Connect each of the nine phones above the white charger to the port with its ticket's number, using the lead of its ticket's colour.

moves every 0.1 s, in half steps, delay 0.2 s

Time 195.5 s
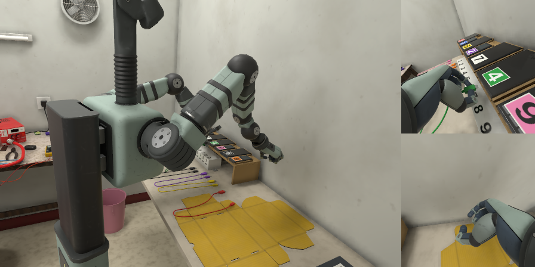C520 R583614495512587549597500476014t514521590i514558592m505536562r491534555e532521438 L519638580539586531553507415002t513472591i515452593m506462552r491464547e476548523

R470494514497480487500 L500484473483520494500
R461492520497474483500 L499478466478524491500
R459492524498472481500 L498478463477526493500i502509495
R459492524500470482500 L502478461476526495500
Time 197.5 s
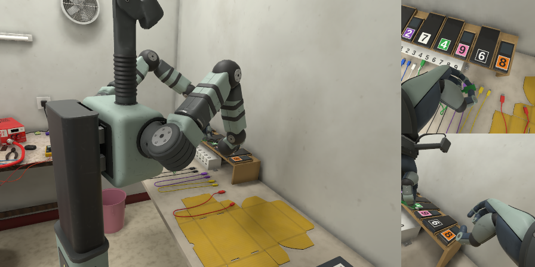C520 R546610520502570571558441556013t514521590i514558592m505536562r491534555e523527453 L525618541530571436483438423002t513472591i516452593m506462552r491464547e448528536

R467506530516468490500e546568507
R468508529519470489500e550570498
R469512527518472491500e542566497
R470512529514476494500e531554496
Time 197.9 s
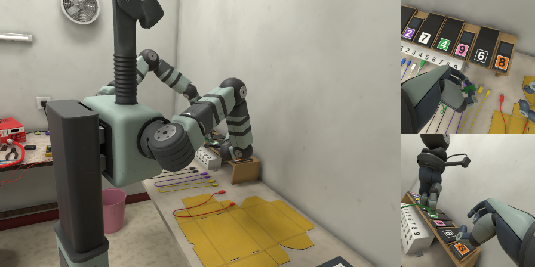C520 R538612527490562578538430561013t514521590i514558592m505536562r491534555e530540458 L525618541530571436483438423002t513472591i516452593m506462552r491464547e448527535

R467514530509484496500e522542496
R471512526504492497500e516530495
R478508521e512520495
R488504510
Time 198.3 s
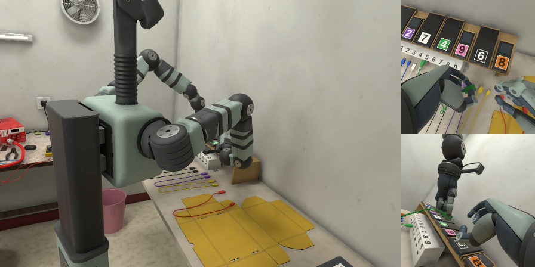C520 R531615534481556581526424559013t514521590i514558592m505536562r491534555e537552457 L525618541530571436483438423002t513472591i516452593m506462552r491464547e448527535

hold
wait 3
L499498497
R499498497 L500498496
hold
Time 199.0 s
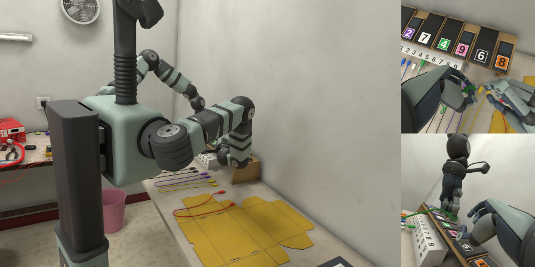C520 R530616536481556581525424559013t514521590i514558592m505536562r491534555e538554456 L525618541530571436483438423002t513472591i516452593m506462552r491464547e448527536

Lt503492497
hold
hold
hold
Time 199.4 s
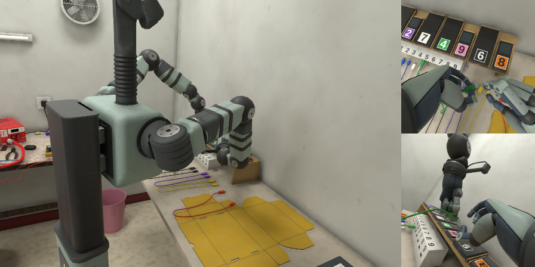C520 R530616536481556581525424559013t514521590i514558592m505536562r491534555e538554456 L525618541530571436483438423002t514472591i516452593m506462552r491464547e449527535

hold
R493502505503498504500
R488506514505496507500e510532498
R486510520507494508500e513538496
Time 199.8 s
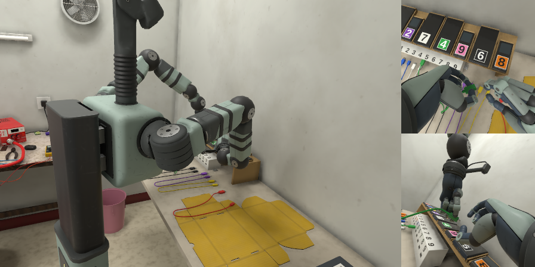C520 R530616536480556581526423559013t514521590i514558592m505536562r491534555e538554456 L525618541530571436483438423002t514472591i516453593m506462552r491464547e449527535

R487510522505494507500e506536501
R487508521e500524504
R489506512e497514505 L498498499
R494504504
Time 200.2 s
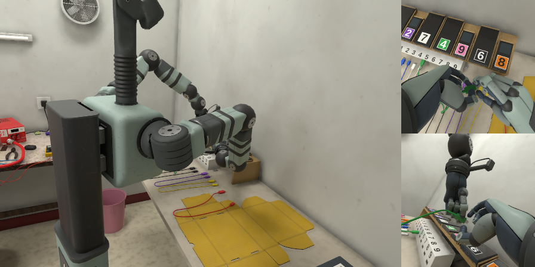C520 R527618540475551582528423557013t514521590i514558592m505536562r491534555e540561456 L525618541530571436483438423002t514472591i516453593m506462552r491464547e449527535

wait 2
R499498497t500502500i500498500
Rt501505500i501495500
hold
Ri501495500
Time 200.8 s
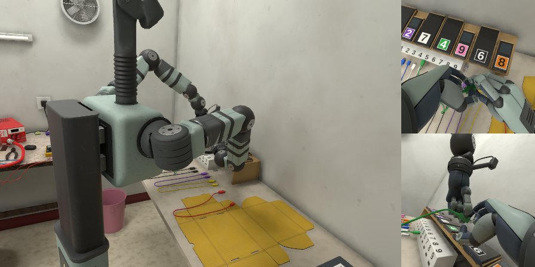C520 R526619543474551582528423557013t514521590i514557592m505536562r491534555e540562457 L525618541530571436483438423002t514472591i516453593m506462552r491464547e449527535

Rt500502500i500495500
Ri500495500
Rt500502500i501495500
Rt500503500i500499500
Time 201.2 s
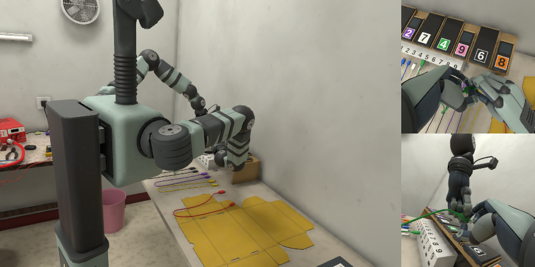C520 R526619543474551582528423557005t515526591i515551592m505536562r491534555e540562457 L525618541530571436483438423002t514472591i516452593m506462552r491464547e449527535

Rt500503500
Rt500504500i500501499 Lt501490495i501510494
Rt500504500 Lt501491496i501509495
Rt500504500
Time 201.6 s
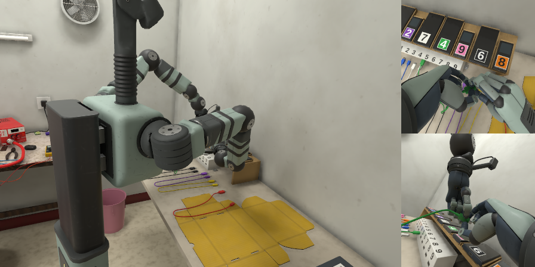C520 R526619543474551582528423557002t515529591i515550592m505536562r491534555e540562457 L525618541530571436483438423002t514472591i516452593m506462552r491464547e449527535

Rt500499500
Rt501503497i501494497m500500499r500500499
Rt501508495i502490495m500500497r500500497
Rt501512493i502488493
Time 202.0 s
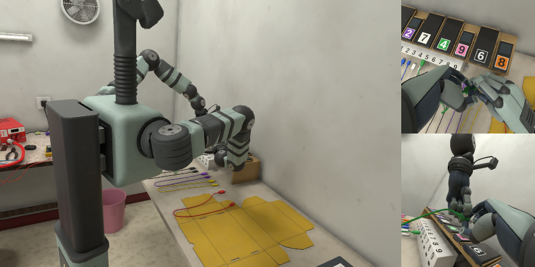C520 R526619543474551582528423557000t515531591i515551592m505536562r491534555e540562457 L525618541530571436483438423002t514472591i515452594m506462552r491464547e449527535

Rt501511494i502489494m500500497
Rm500500497r500500498
Rr500500498
Rm500500497r500500498
